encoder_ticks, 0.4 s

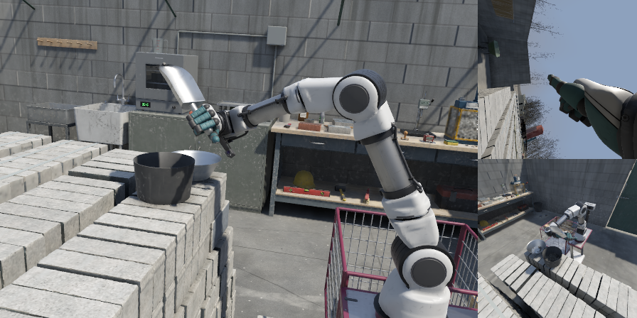R joints 89 22 -20 94 103 107 -161, 367 -681 1302, 79 -56 -25, 57 52 64, 0, tips 70 93 80, 22 41 62, 6 39 53, -12 41 47. Camera 1179 -399 1481, -95 -17 -26, -20 98 7
3059,2302,1816,3123,3219,3262,213,0,70,93,80,22,41,62,6,39,53,-12,41,47

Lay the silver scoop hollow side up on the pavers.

3045,2218,1842,3231,3300,3200,473,0,64,96,79,22,43,60,5,43,54,-12,43,47
